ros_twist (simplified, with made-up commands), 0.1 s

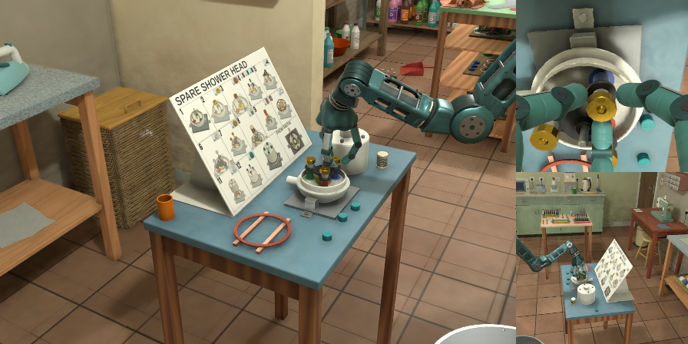R 548 -42 105, 0 0 -100, -60 80 0, 27, tips 0 -23 152, 20 11 152, -18 10 151. Base. Camera 480 1232 766, 18 -86 -48, -98 -19 -2

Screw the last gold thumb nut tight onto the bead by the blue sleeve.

twist: {linear: {x: 0.000, y: 0.000, z: 0.000}, angular: {x: 0.00, y: 0.00, z: 0.00}}
gripper: {position: 0.034}
thumb: {thumb_x: 0.000, thumb_y: 0.000, thumb_z: 0.000}
index: {index_x: 0.000, index_y: 0.000, index_z: 0.000}
middle: {middle_x: 0.000, middle_y: 0.000, middle_z: 0.000}
cmd_vel: {linear: {x: 0.000, y: 0.000}, angular: {z: 0.00}}
